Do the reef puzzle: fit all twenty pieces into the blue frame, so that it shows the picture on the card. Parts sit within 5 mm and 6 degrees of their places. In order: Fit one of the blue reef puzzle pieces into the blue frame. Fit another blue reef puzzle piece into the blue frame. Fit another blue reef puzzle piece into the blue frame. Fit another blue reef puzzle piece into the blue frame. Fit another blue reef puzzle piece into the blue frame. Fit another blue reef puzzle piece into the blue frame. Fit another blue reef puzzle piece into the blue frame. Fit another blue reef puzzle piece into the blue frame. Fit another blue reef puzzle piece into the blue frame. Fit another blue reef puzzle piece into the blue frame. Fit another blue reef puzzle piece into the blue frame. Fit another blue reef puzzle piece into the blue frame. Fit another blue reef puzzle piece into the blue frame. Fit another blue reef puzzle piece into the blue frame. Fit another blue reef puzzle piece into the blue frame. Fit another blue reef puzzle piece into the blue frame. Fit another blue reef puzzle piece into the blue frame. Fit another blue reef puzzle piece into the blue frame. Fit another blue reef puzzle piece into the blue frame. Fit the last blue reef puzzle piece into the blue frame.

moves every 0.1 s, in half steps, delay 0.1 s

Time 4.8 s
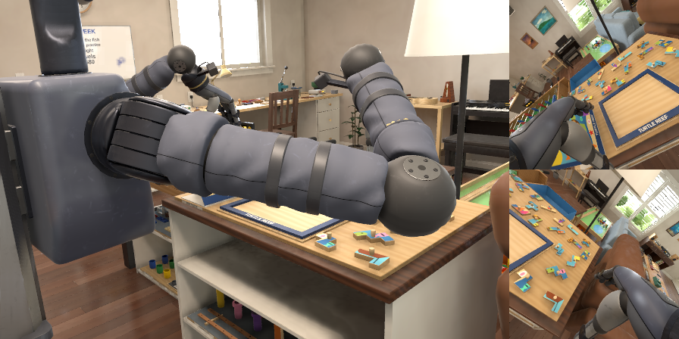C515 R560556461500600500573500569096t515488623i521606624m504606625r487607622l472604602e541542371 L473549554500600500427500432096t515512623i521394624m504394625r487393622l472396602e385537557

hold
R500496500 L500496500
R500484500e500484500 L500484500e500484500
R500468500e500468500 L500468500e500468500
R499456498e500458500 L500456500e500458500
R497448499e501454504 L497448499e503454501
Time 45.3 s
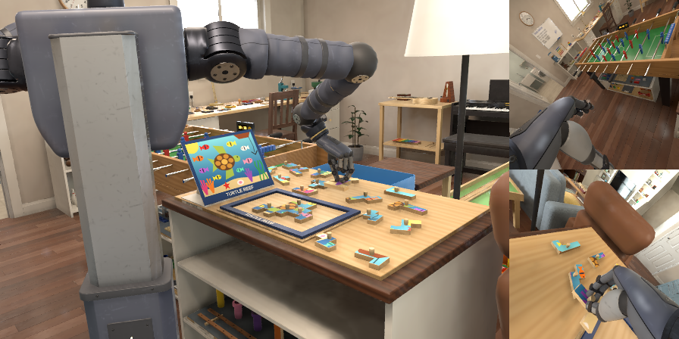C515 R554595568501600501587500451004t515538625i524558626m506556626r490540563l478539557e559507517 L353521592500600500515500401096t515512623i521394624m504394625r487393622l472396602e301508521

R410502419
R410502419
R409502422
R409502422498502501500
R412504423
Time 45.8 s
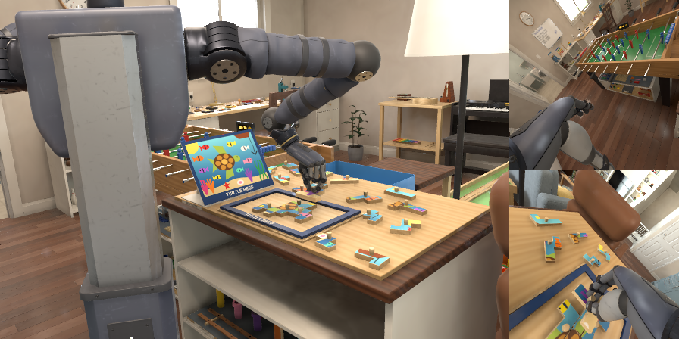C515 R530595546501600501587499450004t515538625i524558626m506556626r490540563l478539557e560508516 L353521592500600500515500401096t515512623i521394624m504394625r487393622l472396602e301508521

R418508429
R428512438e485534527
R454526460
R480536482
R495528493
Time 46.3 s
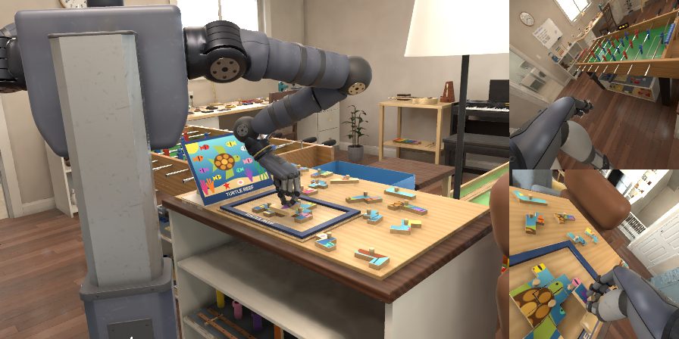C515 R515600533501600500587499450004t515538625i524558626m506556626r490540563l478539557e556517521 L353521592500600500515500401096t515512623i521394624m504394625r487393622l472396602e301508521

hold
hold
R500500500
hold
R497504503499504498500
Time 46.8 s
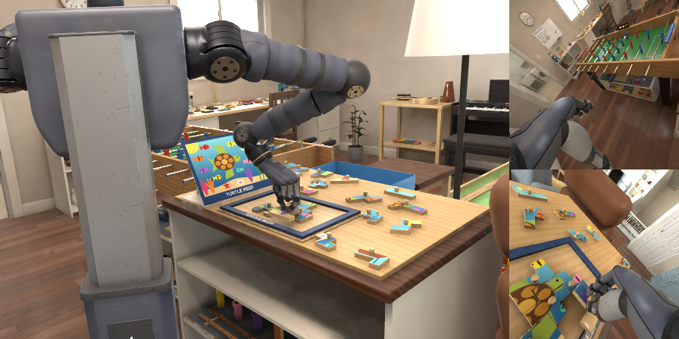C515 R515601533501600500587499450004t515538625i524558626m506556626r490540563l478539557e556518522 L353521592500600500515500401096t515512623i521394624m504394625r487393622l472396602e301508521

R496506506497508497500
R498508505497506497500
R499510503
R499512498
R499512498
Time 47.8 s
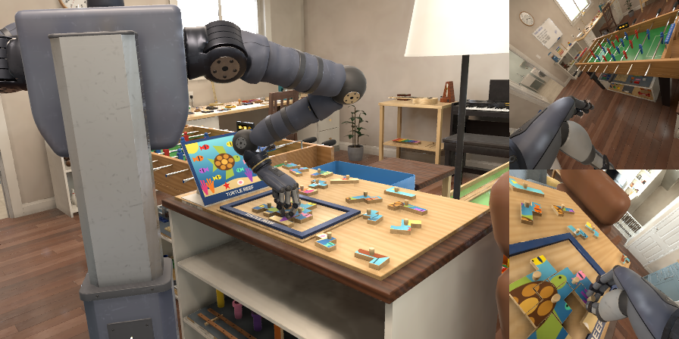C515 R514606533503600498585497447004t515538625i524557626m506556625r490540563l478539557e554521524 L353521592500600500515500401096t515512623i521394624m504394625r487393622l472396602e301508521

R499502498
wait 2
Rt501503499m500499500
R500498500t500502500i500499500
Rt500499500i500501500m500501500
R500494500t500498500i500502500m500502500
R500484500t500497500i500503500m500503500
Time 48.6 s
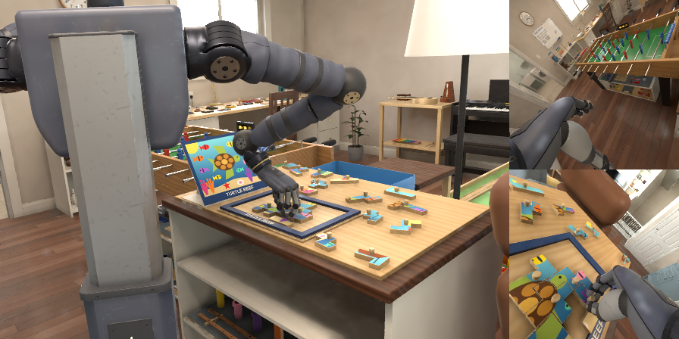C515 R514606533502600498585497447005t515537625i524558626m506556626r490540563l478539557e554521524 L353521592500600500515500401096t515512623i521394624m504394625r487393622l472396602e301508521

R504474499t500496500i500504500m500504500
R528466494500502500500t500494500i500505500m500505500r500500501l500500501
R557466486500504500500i500503500r500500502
R587478477500504500500l500500502
R611492470501504502500r500500502
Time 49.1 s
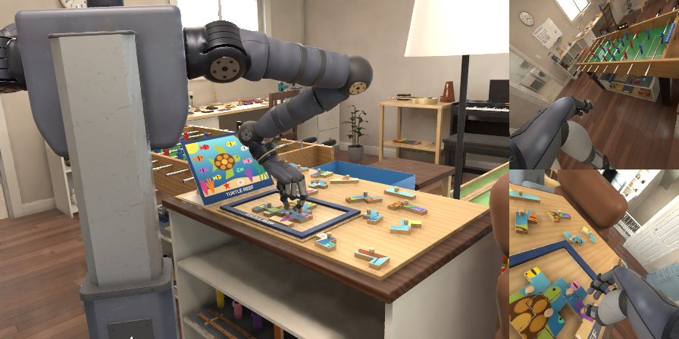C515 R520599532502600498584497446018t515531625i524564626m506562626r490540564l478539558e558513518 L353521592500600500515500401096t515512623i521394624m504394625r487393622l472396602e301508521

R621498470503504501500l501500501
R621500470500506500500
R619500470500506500500
R618500471501506502500e500438451
R619498470e497448458
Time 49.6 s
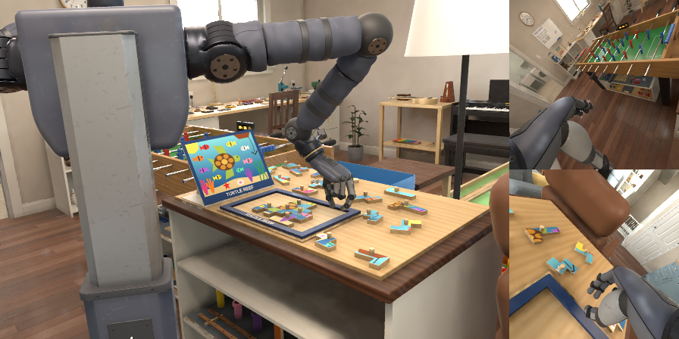C515 R555599523501600499581499441019t515530625i524564626m506563626r490540566l479539559e563488499 L353521592500600500515500401096t515512623i521394624m504394625r487393622l472396602e301508521

R619498470502504499500e495462470
R615500470502506499500e496472478
R606504474501506502500e497486488
R580518479e501504502
R551530487500502500500
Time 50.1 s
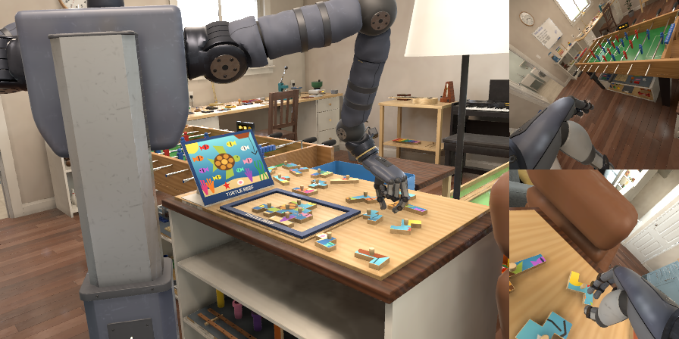C515 R586599516500600500578500437019t515530625i524564626m506563626r490540566l479539559e562482494 L353521592500600500515500401096t515512623i521394624m504394625r487393622l472396602e301508521

R524522495
hold
hold
hold
hold
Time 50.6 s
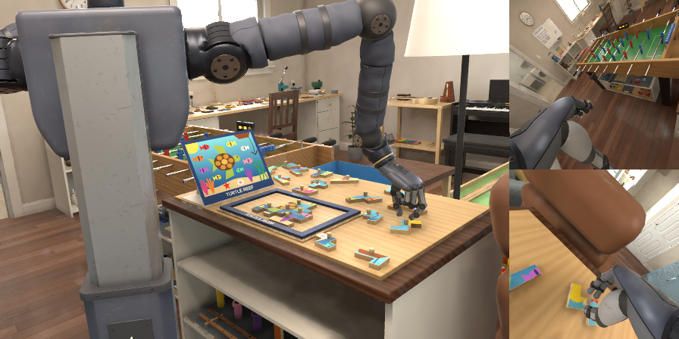C515 R590603514500600500578500437019t515530625i524564626m506563626r490540566l479539559e562484495 L353521592500600500515500401096t515512623i521394624m504394625r487393622l472396602e301508521

R498514501
R496524501t500506500i500494500m500495500
R498522501t500507500i500493500m500494500
R500514500t500507499i500493499m500494499
R500508500t500507499i500493499m500494499
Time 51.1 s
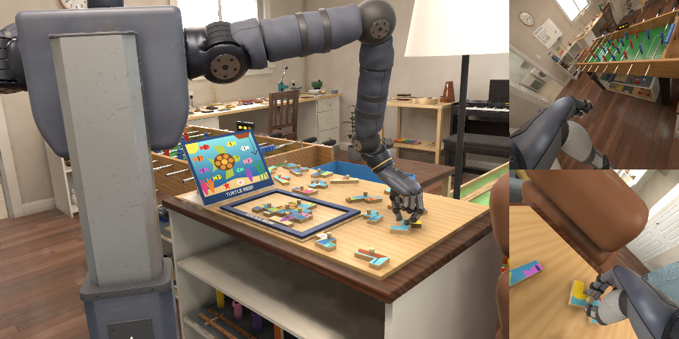C515 R590607514499600500578501437011t515534625i524560626m506559626r490540566l479539559e563487497 L353521592500600500515500401096t515512623i521394624m504394625r487393622l472396602e301508521

Rt500504500i500494500m500495500
Rt501503499i499499499m500499499
R500500500r500500498l500500499
R500496500l500500498
R500468500r500500498
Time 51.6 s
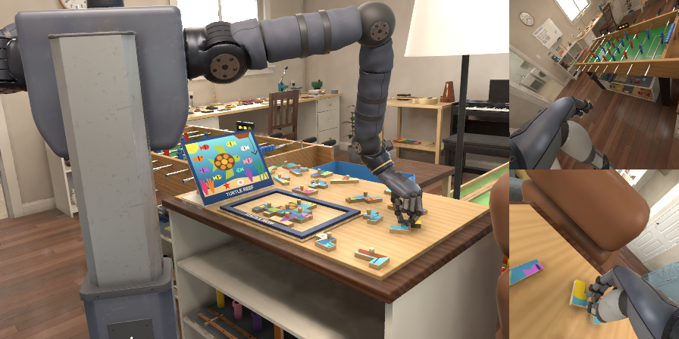C515 R590608514500600500578500437005t515537625i524556625m506556625r490540566l479539559e563488498 L353521592500600500515500401096t515512623i521394624m504394625r487393622l472396602e301508521

R495440504500498500500
R469438525502490499500
R440452549500478500500
R424474569500470500500
R420492576500468500500
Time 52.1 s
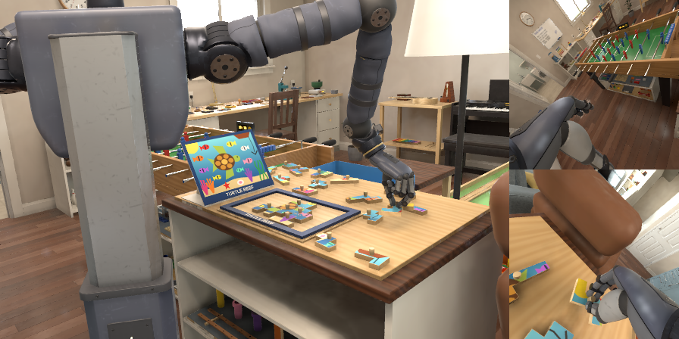C515 R583596520500600500583500444005t515537624i524557625m506556625r490540564l479539558e561480493 L353521592500600500515500401096t515512623i521394624m504394625r487393622l472396602e301508521

R417502578500468500500
R416502576500468500500t499502499i500498500r500501499l500500499
R415500574500468500500
R415500574500468500500
R416500576500468500500
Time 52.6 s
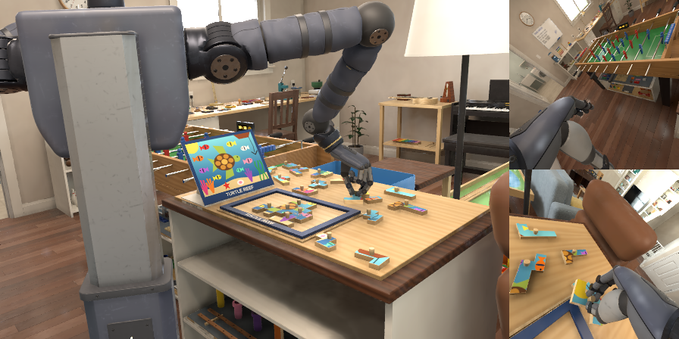C515 R561595540500600500596500471005t515537624i524557626m506557625r490541563l479540557e563489500 L353521592500600500515500401096t515512623i521394624m504394625r487393622l472396602e301508521

R416500576500468500500
R416502576503468501500
R416502576503468501500
R415500574500468500500
R415500574500468500500e473556562
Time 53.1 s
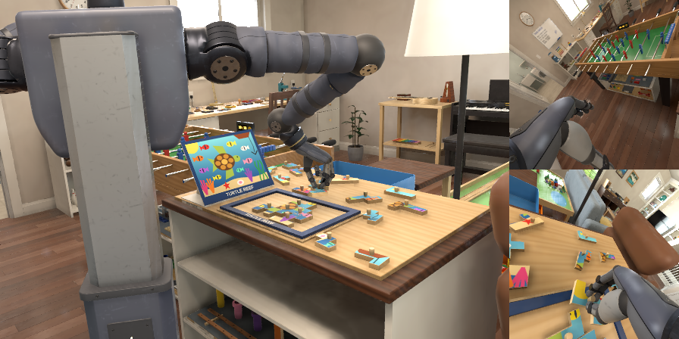C515 R536595563500600500600500504005t515537624i524557626m506557625r490541563l479540557e560509516 L353521592500600500515500401096t515512623i521394624m504394625r487393622l472396602e301508521

R416500576500468500500
R418500575500468500500
R424506569500470500500
R433512559503474501500
R456524536503484501500
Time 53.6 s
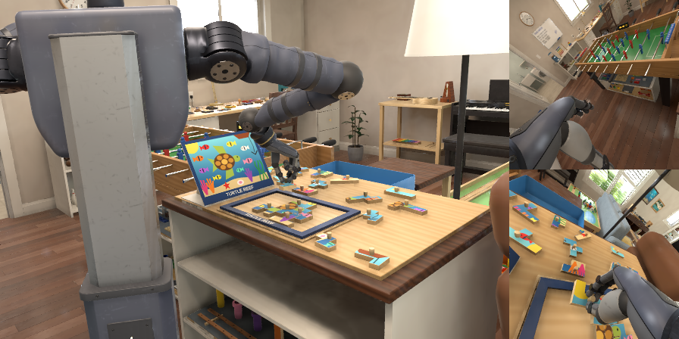C515 R514596583500600500594500533005t515537624i524557626m506557625r490541563l479539557e550522532 L353521592500600500515500401096t515512623i521394624m504394625r487393622l472396602e301508521

R482534515500492500500
R497526503
hold
hold
R499500498
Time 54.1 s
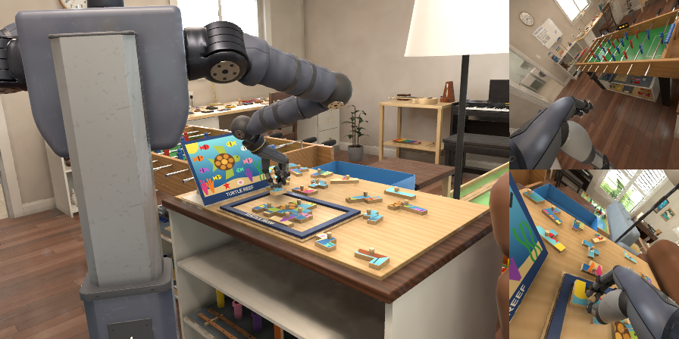C515 R510601587500600500592500538005t515537624i524557626m506557625r490541563l479539557e548525534 L353521592500600500515500401096t515512623i521394624m504394625r487393622l472396602e301508521

hold
R499504496504496499500
R499506492507492497500
R499508492507492497500t500502500i499498499m501500500
R499508496
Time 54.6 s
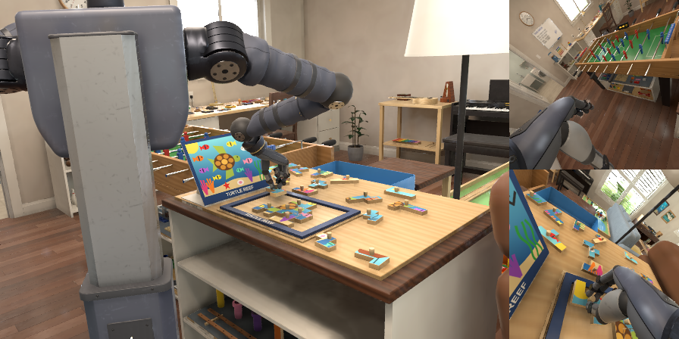C515 R509602586502600503591497542005t515537624i524557626m506557625r490541563l479539557e548525533 L353521592500600500515500401096t515512623i521394624m504394625r487393622l472396602e301508521

R499512498
R500512500
R500510500
R499510503
R499510503
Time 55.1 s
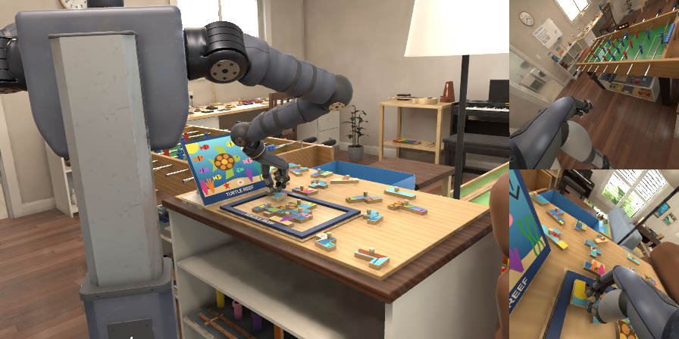C515 R509605586502600504591497542006t514536625i524557625m507557625r490541563l479539557e548526533 L353521592500600500515500401096t515512623i521394624m504394625r487393622l472396602e301508521

R501508502
R501506502
hold
hold
hold
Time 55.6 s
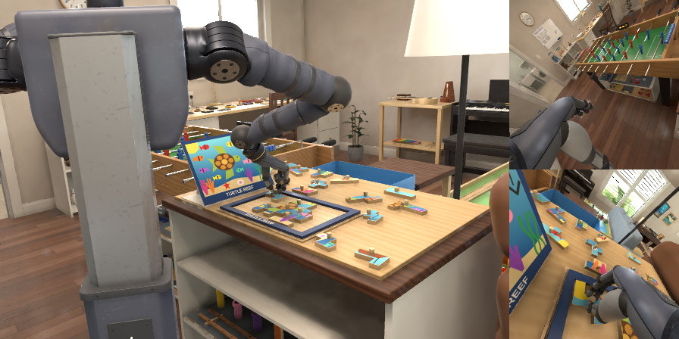C515 R509607586502600504591497542006t514536625i523556625m507557625r490541563l479539557e547527533 L353521592500600500515500401096t515512623i521394624m504394625r487393622l472396602e301508521

R500500500t502503499i500499500m499499500
Rt501501500m500499500
Rt499500500i500499500m501500500
R500498500t499498500i500501500m501501500
R500496500t500497500i500503500m500503500
R498490501t500496500i500505500m500504500
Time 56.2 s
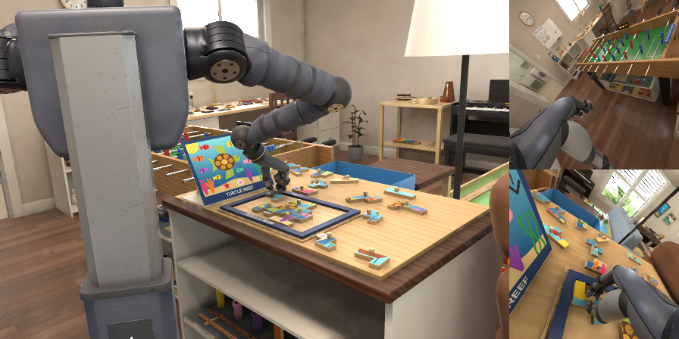C515 R509606586502600504591497542008t514535625i524557625m507558625r490541563l479539557e547527533 L353521592500600500515500401096t515512623i521394624m504394625r487393622l472396602e301508521

R500480500t500495500i500505500m500505500r500500501l500500501
R509470507500498500500i500504500m500503500r500500502l500500502
R530466523498490501500t501498500m499502500
R553472542498482501500r500500502
R575484559498474501500r500499501l501500501
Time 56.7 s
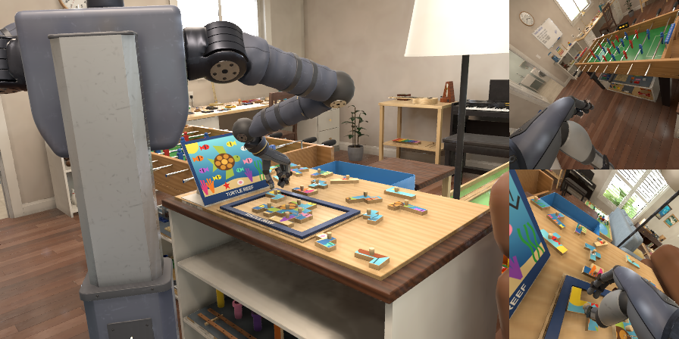C515 R512601588501600504589497545018t514530625i524563625m507563625r490541565l478539558e550523532 L353521592500600500515500401096t515512623i521394624m504394625r487393622l472396602e301508521

R586494567498470501500
R592498571498468501500
R590500570498468501500
R586502567498470501500
R573510560498474501500
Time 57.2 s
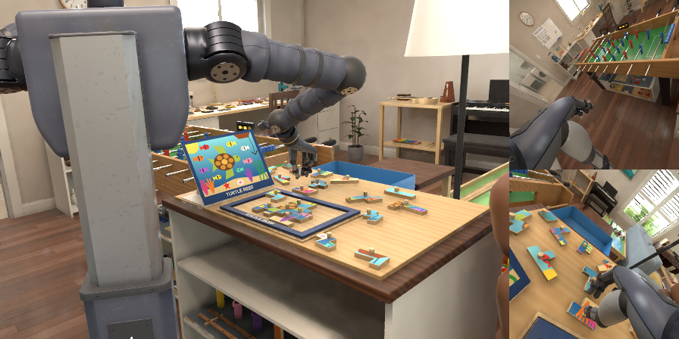C515 R534599606500600501574499568019t515530625i524563625m506564625r490540566l479539559e555515526 L353521592500600500515500401096t515512623i521394624m504394625r487393622l472396602e301508521

R554524543500482500500
R531528524500490500500
R512518508
R503504501502498499500
hold
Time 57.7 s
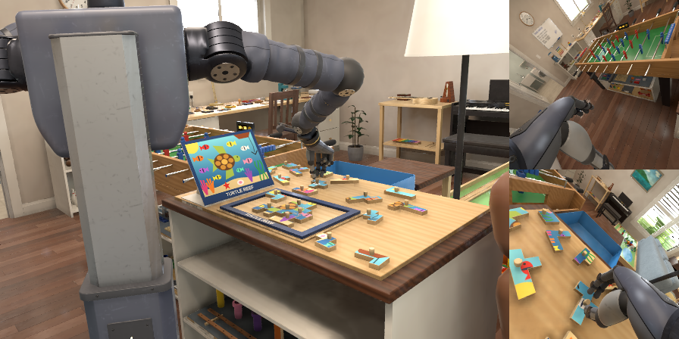C515 R547603616499600500563501578019t515530625i524563625m506564625r490540566l479539559e553516528 L353521592500600500515500401096t515512623i521394624m504394625r487393622l472396602e301508521

hold
R497514499
R499524498t500506500i500496500m500496500
R499524498i500495500m500495500
R499516498t500506500i500495500m500495500
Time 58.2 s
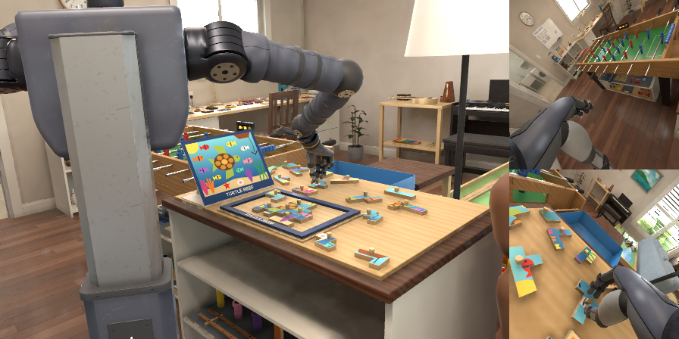C515 R547606616500600501563500578014t515532625i524561626m506562625r490540566l479539559e553518529 L353521592500600500515500401096t515512623i521394624m504394625r487393622l472396602e301508521

R499508498t500506500i500495500m500495500
Rt500506500i500495500m500495500
Rt500501500i500494500m500499500
Rt500504498i499498499m500499499
R500496500r500501499l500500499
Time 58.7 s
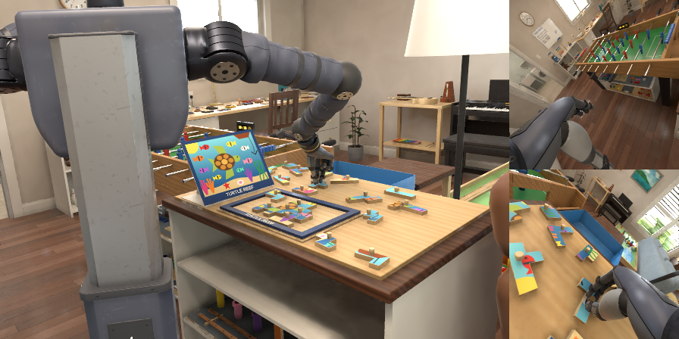C515 R547608615500600501563500578005t515537626i524556626m506557626r490540566l479539559e552519529 L353521592500600500515500401096t515512623i521394624m504394625r487393622l472396602e301508521

R500468500i499501499r500501498l500500498
R499440496500506500500i500499499
R498436477500528500500
R494450457500554500500
R491474445498572501500
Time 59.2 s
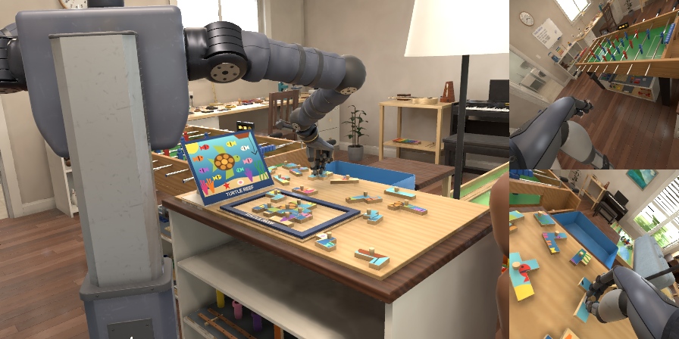C515 R547598613500600501569500572005t515538624i524557625m506558626r490541564l479539557e555514526 L353521592500600500515500401096t515512623i521394624m504394625r487393622l472396602e301508521

R493492443498578501500
R492500441500580500500e488510520
R493502438499580498500e488508520
R493502438497580499500
R491502439498580501500
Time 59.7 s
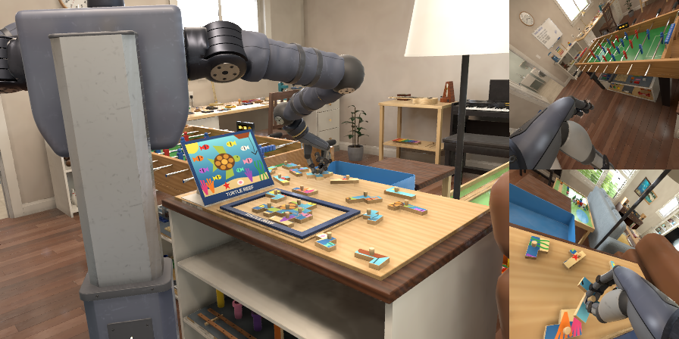C515 R545595598500600501600500510005t515537624i524557625m506558626r490541564l479539557e553515529 L353521592500600500515500401096t515512623i521394624m504394625r487393622l472396602e301508521

R492502441498580501500
R494502440498582501500
R493502438498582501500
R493500438500580500500
R493500438500580500500
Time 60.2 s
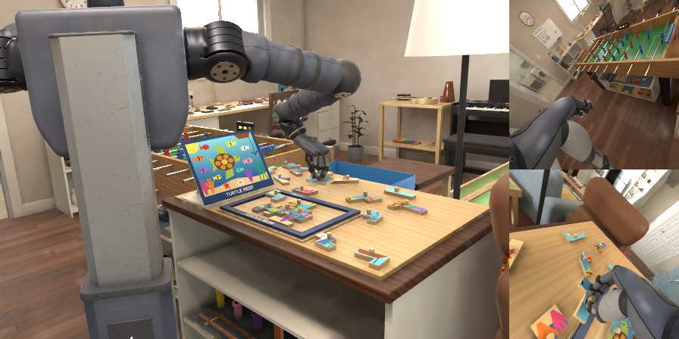C515 R542595582500600501579500439005t515537624i524557625m506558626r490541564l479539557e552518530 L353521592500600500515500401096t515512623i521394624m504394625r487393622l472396602e301508521

R493500438498580501500
R493502438498582501500
R493502438498582501500
R492502441498580501500
R492500441500580500500
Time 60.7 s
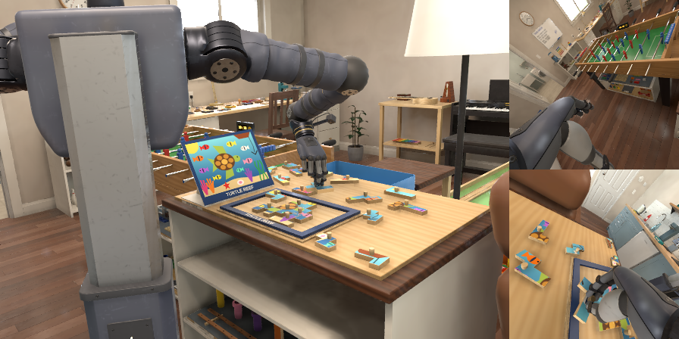C515 R540595565501600500517500401005t515537624i524557625m506558626r490541564l479539557e556515523 L353521592500600500515500401096t515512623i521394624m504394625r487393622l472396602e301508521

R493500438501582502500
R493502438501580502500
R493506445501574502500
R494514453498566501500
R498526468498544501500
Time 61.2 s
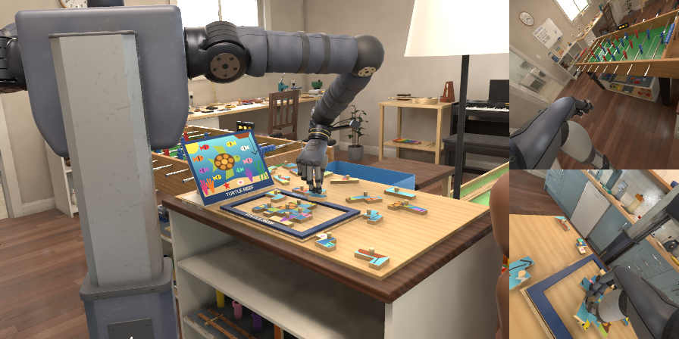C515 R538596548500600500443500418005t515537624i524557625m506558626r490541564l479539557e562500509 L353521592500600500515500401096t515512623i521394624m504394625r487393622l472396602e301508521

R499536486501520502500
R500526496
R500510500500502500500
hold
hold
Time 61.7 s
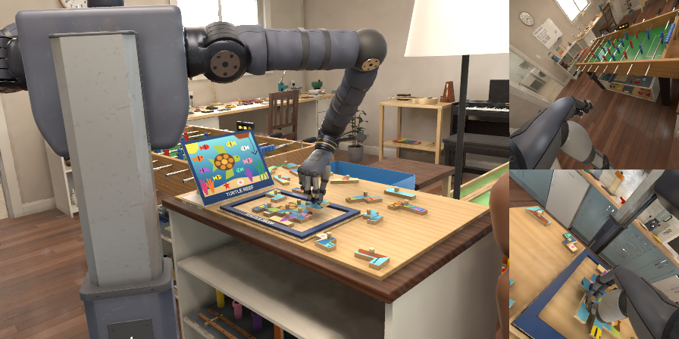C515 R538601545500600499431499428005t515537624i524557625m506558626r490541564l479539557e562501509 L353521592500600500515500401096t515512623i521394624m504394625r487393622l472396602e301508521

hold
R504504499503500503500
R508508499504500505500
R508508499
R502510499
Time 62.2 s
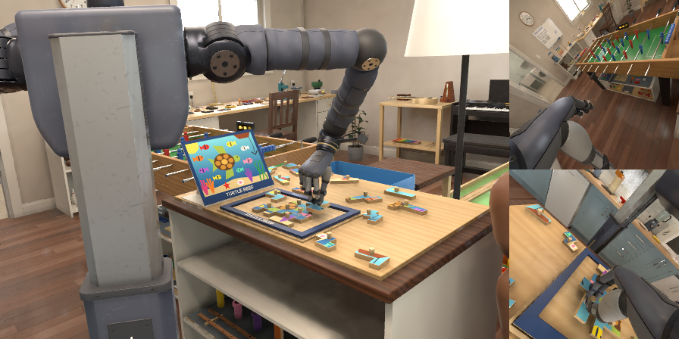C515 R539602545498600501431499428005t515537624i524557625m506558626r490541564l479539557e562501509 L353521592500600500515500401096t515512623i521394624m504394625r487393622l472396602e301508521

R500510500
R498510501
R498510501
R498510501
R498510501
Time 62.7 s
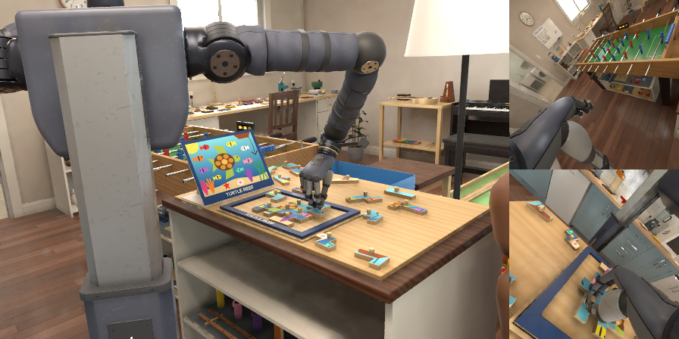C515 R539605545498600501431499428005t515537624i524557625m506558626r490541564l479539557e561503510 L353521592500600500515500401096t515512623i521394624m504394625r487393622l472396602e301508521

R497508499500498500500
R497506499
hold
hold
Rt501502500m500498499r500500499
R500500500t500501500i500499500m500499500r500500499
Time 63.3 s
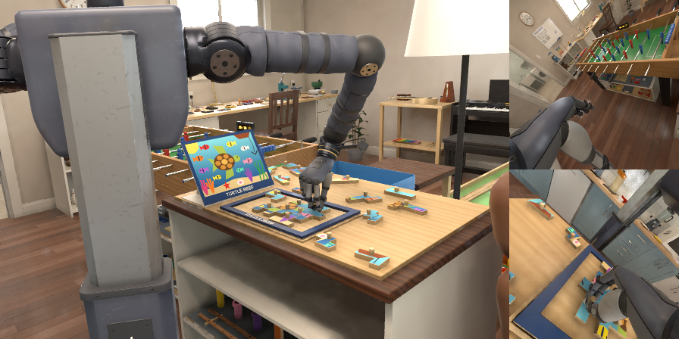C515 R538606545498600501431499427005t515537625i524557625m506558625r490541563l479539557e561504511 L353521592500600500515500401096t515512623i521394624m504394625r487393622l472396602e301508521

R500498500t500499500i500501500m500501500r500500501
R500496500t500498500i500503500m500503500r500500501
R500484500t500496500i500504500m500504500
R504472499t500495500i500505500m500505500
R523466493500502500500t500495500i500504500r500500501l500500501
R551466487500504500500l500500502
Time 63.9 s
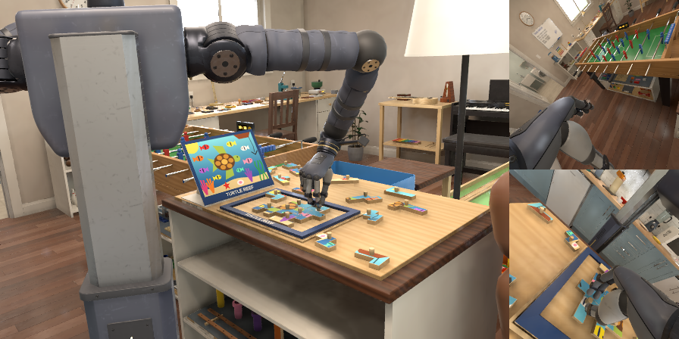C515 R540601544498600501431499427016t515532625i524562625m506563626r491541564l479539557e562500509 L353521592500600500515500401096t515512623i521394624m504394625r487393622l472396602e301508521

R579478478499508498500r500500502
R599492472499508498500
R605502472499508498500
R597508475499508498500
R572520480499506498500i499500500
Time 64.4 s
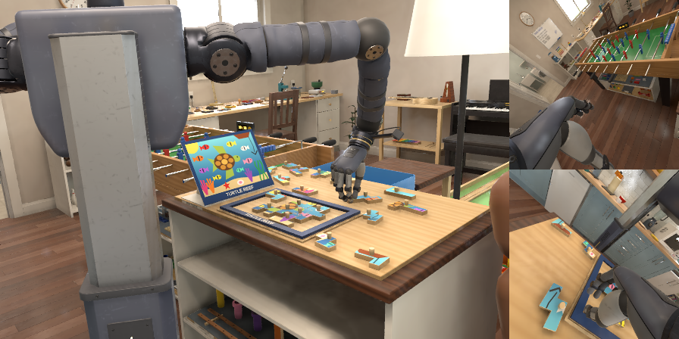C515 R565599538499600501426500433018t515530625i524563625m506564626r491541566l479539559e562496507 L353521592500600500515500401096t515512623i521394624m504394625r487393622l472396602e301508521

R546528486499504498500
R523520493499502498500
hold
hold
hold
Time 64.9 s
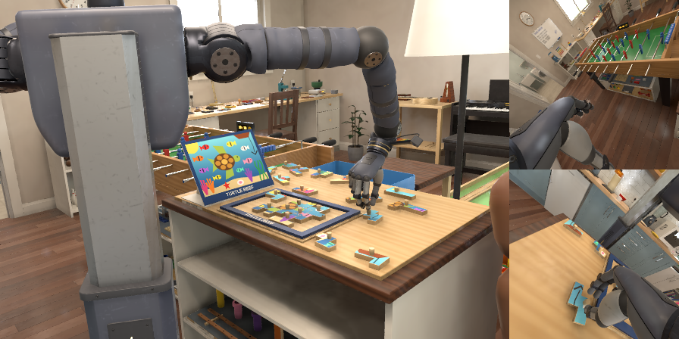C515 R572603536500600500425500434018t515530625i523563625m506564626r491541566l479539559e562499508 L353521592500600500515500401096t515512623i521394624m504394625r487393622l472396602e301508521

R500512500
R503524501t500505500i500496500m500495500
R503524501t500506500i500495500m500494500
R500516500t500506500i500495500m500494500
R497508499t500505500i500495500m500494500
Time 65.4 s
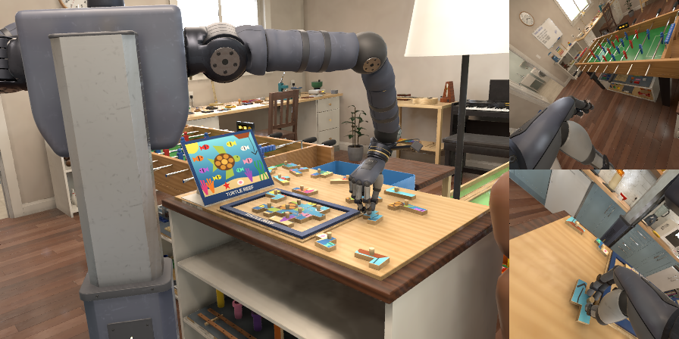C515 R572608536500600500425500434008t515535625i523559625m506558626r491541566l479539559e562503509 L353521592500600500515500401096t515512623i521394624m504394625r487393622l472396602e301508521

Rt500505500i500495500m500494500
R500500500t500500499m500499500
Rt500504498i500499499m500499498r499500499
R500496500m500499498r499500498l500500499
R500472500l500500498
